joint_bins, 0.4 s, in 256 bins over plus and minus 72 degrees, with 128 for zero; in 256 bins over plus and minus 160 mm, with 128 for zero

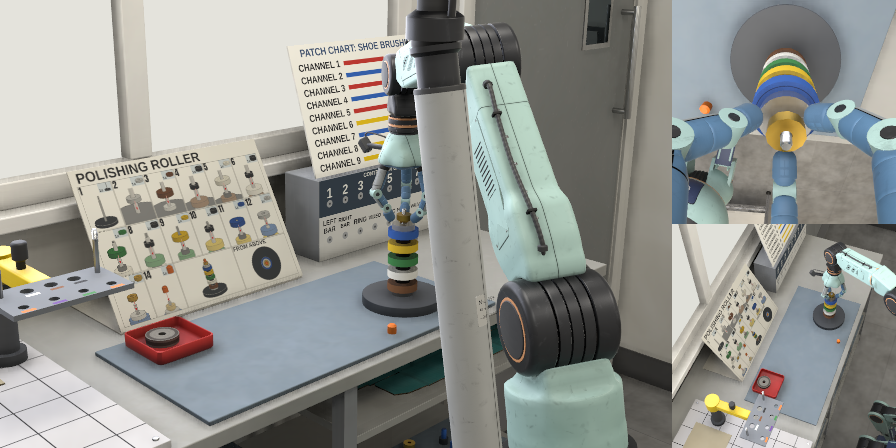R joints 27 24 73 5 74 81, 490 -243 983, -1 0 -100, -33 -94 0, 33, tips 0 -25 146, 21 12 146, -21 13 146. Torso joints 163. Base. Camera -673 877 1457, 74 -61 -29, -64 -77 0

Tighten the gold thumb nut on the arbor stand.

128 128 127 128 129 39 61 128 128 128 128 128 128 127 128 128 128 128 128 128
